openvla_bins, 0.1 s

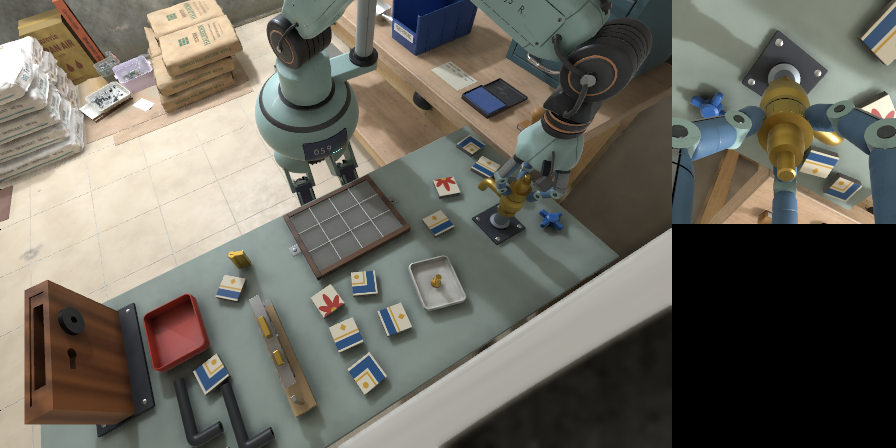R 349 -68 612, 8 52 85, -58 -67 47, 31, tips 0 -23 146, 22 12 146, -18 12 145. Base. Camera 642, -9 -52 -85

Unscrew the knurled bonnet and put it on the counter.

128 128 128 128 130 130 31 128 122 130 136 134 132 122 130 131 128 128 128
